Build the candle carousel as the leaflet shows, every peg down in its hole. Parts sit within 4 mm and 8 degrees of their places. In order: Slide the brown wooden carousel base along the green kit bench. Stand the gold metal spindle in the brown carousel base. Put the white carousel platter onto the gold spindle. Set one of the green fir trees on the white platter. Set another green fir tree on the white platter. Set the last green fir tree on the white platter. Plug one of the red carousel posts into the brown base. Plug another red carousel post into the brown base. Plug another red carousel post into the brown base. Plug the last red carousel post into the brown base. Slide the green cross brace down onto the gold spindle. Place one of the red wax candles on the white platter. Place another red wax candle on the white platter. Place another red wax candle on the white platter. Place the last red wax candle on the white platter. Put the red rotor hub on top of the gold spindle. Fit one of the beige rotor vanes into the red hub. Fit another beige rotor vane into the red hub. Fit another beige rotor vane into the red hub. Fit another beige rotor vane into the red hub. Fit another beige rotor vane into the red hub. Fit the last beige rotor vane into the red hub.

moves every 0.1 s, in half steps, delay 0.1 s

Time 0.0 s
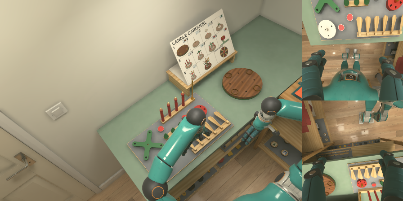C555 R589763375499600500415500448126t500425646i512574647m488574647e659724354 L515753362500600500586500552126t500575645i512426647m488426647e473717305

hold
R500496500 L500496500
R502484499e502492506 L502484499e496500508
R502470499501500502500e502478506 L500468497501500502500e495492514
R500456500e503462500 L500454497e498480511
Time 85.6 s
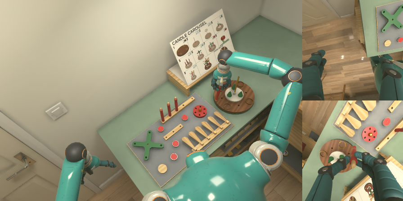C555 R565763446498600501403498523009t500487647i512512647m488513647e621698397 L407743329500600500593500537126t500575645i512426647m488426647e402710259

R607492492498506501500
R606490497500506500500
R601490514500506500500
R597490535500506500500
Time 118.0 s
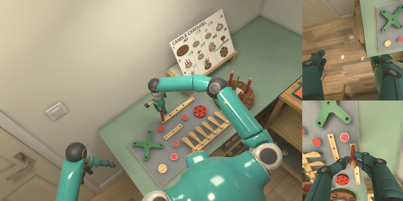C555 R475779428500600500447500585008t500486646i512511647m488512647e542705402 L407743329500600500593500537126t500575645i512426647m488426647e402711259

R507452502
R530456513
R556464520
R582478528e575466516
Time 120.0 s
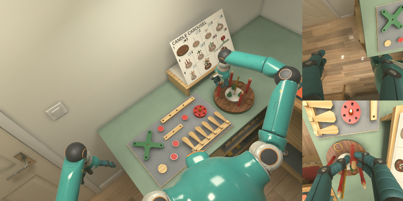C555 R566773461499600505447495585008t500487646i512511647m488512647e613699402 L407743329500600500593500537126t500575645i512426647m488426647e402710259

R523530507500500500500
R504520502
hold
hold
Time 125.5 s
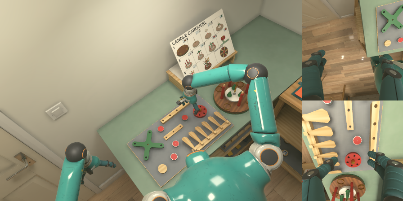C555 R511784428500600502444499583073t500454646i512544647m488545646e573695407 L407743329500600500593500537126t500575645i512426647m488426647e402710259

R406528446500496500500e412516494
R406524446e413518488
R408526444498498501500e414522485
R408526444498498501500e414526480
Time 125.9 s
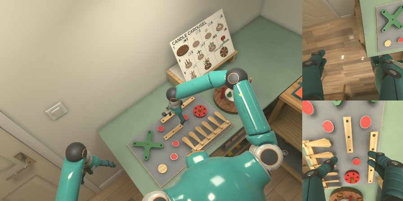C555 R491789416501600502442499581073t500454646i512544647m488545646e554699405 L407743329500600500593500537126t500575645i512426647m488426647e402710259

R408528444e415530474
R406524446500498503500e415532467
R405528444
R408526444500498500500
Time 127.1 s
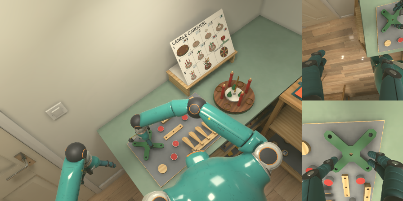C555 R450801392500600500439500580073t500454646i512544647m488545646e519718387 L407743329500600500593500537126t500575645i512426647m488426647e402711259

R501512502498500501500
R501526502498502501500
R501534502
R500534500
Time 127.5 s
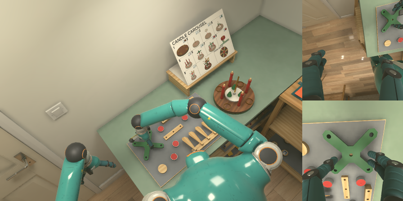C555 R450804392499600500440500580073t500454646i512544647m488545646e519720388 L407743329500600500593500537126t500575645i512426647m488426647e402711259

R502530499
R500522497
R500512500
hold
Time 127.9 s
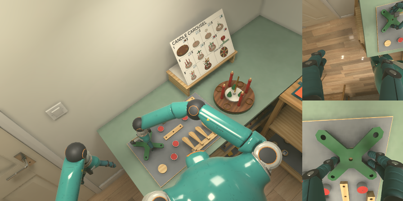C555 R450810391500600500440500580073t500454646i512544647m488545646e519724388 L407743329500600500593500537126t500575645i512426647m488426647e402711259

hold
R500500500
Rt500510500i500492500m500491500
Ri500490500
Rm500491500
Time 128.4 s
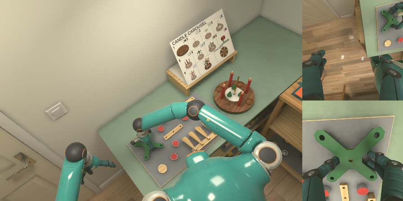C555 R450810392500600500440500580061t500461646i512539647m488539646e519724388 L407743329500600500593500537126t500575645i512426647m488426647e402711259

Rt500505499
Rt500506499i500494499m500494500
Rt500509498i500492499m500492500
Rt500510498i500490499m500491500
Rt500512497i500489498m500491499
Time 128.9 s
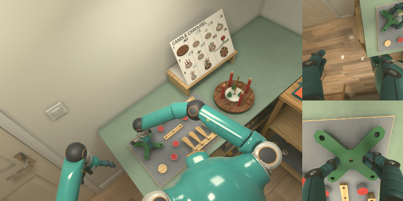C555 R450810392500600500440500580057t500463645i512536647m488536647e519724388 L407743329500600500593500537126t500575645i512426647m488426647e402711259

Rt500513498m500490499
Rt500514498
hold
hold
R500486500
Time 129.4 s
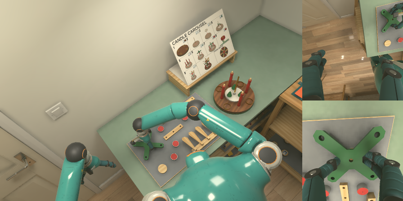C555 R450810392500600500440500580056t500463645i512536647m488536647e519724388 L407743329500600500593500537126t500575645i512426647m488426647e402711259

R501470502
R505454504e508466501
R515446506e515456506
R537446519500498500500e538448524
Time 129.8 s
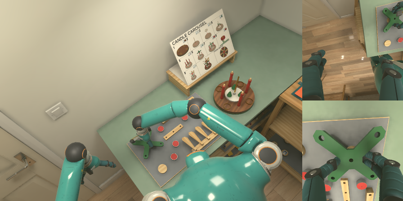C555 R451803392499600500440500580056t500463645i512536647m488536647e521717389 L407743329500600500593500537126t500575645i512426647m488426647e402710259

R564456532499494498500e559446541
R585462543500494500500e576444548
R596470547500494500500e585450546
R597468549500494500500e589454541
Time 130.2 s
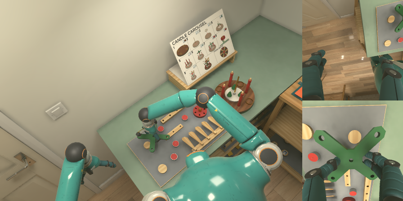C555 R465794399499600500437499578056t500463645i512536647m488536647e536705398 L407743329500600500593500537126t500575645i512426647m488426647e402710259

R596474547500492497500e588464536
R596474547500492497500e589468531
R597470549500494497500e593470523
R597470549500494500500e595476519
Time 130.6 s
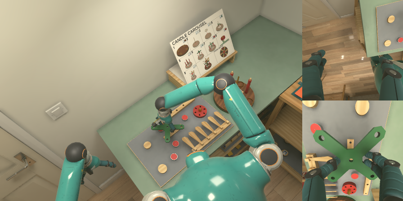C555 R486788410499600501433499574056t500463645i512536647m488536647e556698405 L407743329500600500593500537126t500575645i512426647m488426647e402711259

R598472546500494500500e595480513
R596474547500494497500e592484508
R597470549500494497500e592486503
R596474547499494498500e593492500
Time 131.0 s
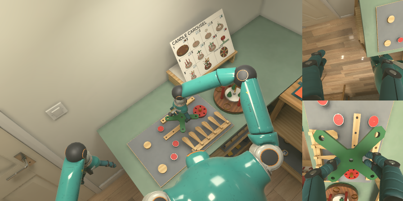C555 R507782420500600501430499571056t500463645i512536647m488536647e577694407 L407743329500600500593500537126t500575645i512426647m488426647e402710259

R596472547500492500500e591494494
R596470547502492499500e589496488
R596470547502494499500e585502486
R595472549502494499500e581502481
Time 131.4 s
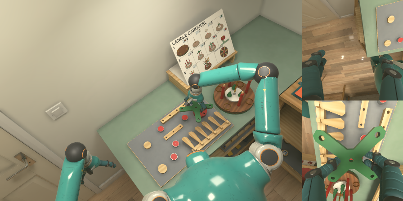C555 R528776430499600502426498567056t500463645i512536647m488536647e597693405 L407743329500600500593500537126t500575645i512426647m488426647e402710259

R596474550500494497500e571506481
R596470550502494499500e570506477
R596472547500494500500e565508476
R596474547500494500500
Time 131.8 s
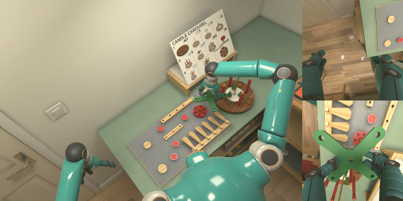C555 R549770440499600502423498564056t500463645i512536647m488536647e612695400 L407743329500600500593500537126t500575645i512426647m488426647e402711259

R595470549502494499500
R589476545500494497500
R580476540500494497500
R560482530
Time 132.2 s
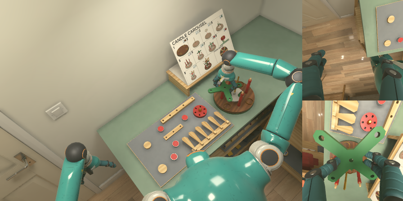C555 R569765450500600503420498560056t500463645i512536647m488536647e622698396 L407743329500600500593500537126t500575645i512426647m488426647e402710259

R540488520500498500500e511498492
R519494508
R504496502502500499500
hold
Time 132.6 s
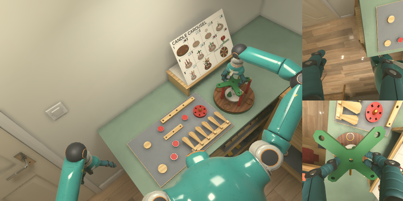C555 R577762454500600503419498559056t500463645i512536647m488536647e623698395 L407743329500600500593500537126t500575645i512426647m488426647e402711259

R498500501
R501500502
R507500510
R517500520
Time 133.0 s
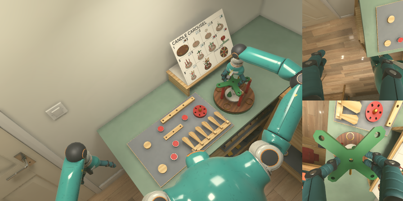C555 R577762454500600503419498559056t500463645i512536647m488536647e623698395 L407743329500600500593500537126t500575645i512426647m488426647e402711259

R527500529
R533500537
R535500539
R531500537503500500500
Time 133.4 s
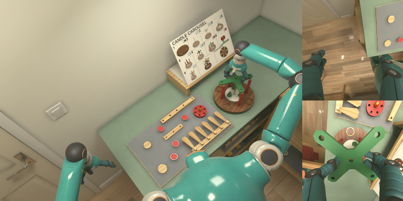C555 R583762461500600503419498559056t500463645i512536647m488536647e622700397 L407743329500600500593500537126t500575645i512426647m488426647e402711259

R519502525
R510506513
R504508505
R501508502
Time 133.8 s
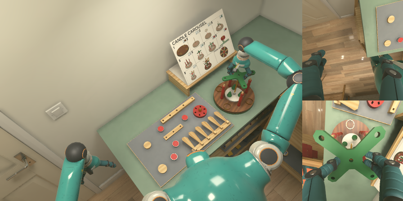C555 R587763465500600504419497559056t500463645i512536647m488536647e622701398 L407743329500600500593500537126t500575645i512426647m488426647e402711259

R500510500
R500510500
R500512500
R500516500
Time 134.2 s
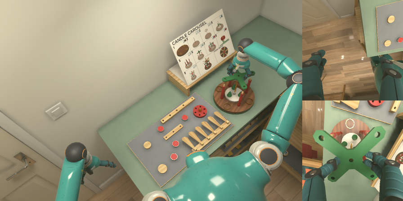C555 R587765466500600504419497559056t500463645i512536647m488536647e622702398 L407743329500600500593500537126t500575645i512426647m488426647e402711259

R500526500
R500534500498498501500e497502502
R500532500e498506504
R499524498500500500500e498504504
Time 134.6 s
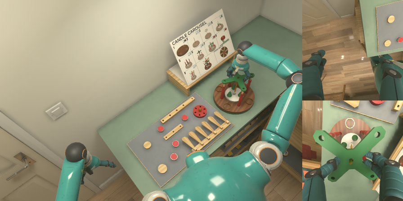C555 R587771466500600504419497558056t500463645i512536647m488536647e622703399 L407743329500600500593500537126t500575645i512426647m488426647e402710259

R500520500
R500514500
R500518500
R500520500
